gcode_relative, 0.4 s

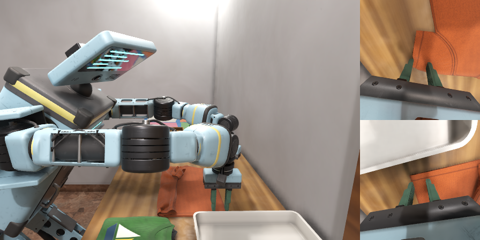R 607 -135 21, 0 0 -100, -100 1 0, 31. L 680 129 19, 0 0 -100, -87 50 0, 34. Base. Camera 448 -821 455, 4 98 -22, 100 -3 2

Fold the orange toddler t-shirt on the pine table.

T1 G91 G1 X-1.7 Y-0.2 Z-7.6
T2 G91 G1 X-2.6 Y1.4 Z-7.6
